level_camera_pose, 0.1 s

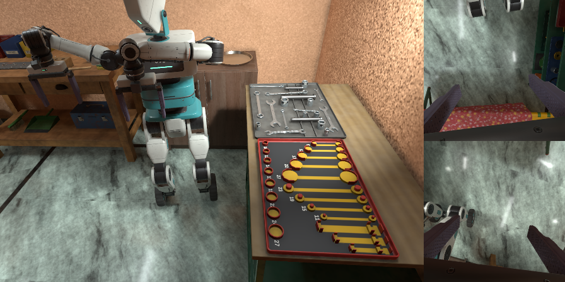R -655 528 964, 0 100 0, -100 0 -8, 128. L -287 548 856, 0 100 0, 100 0 9, 128. Base. Camera 787, -3 63 78, 100 5 0
R336632491500600500400500492128 L428637464500600500600500509128 B500500500

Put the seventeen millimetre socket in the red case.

B552502541
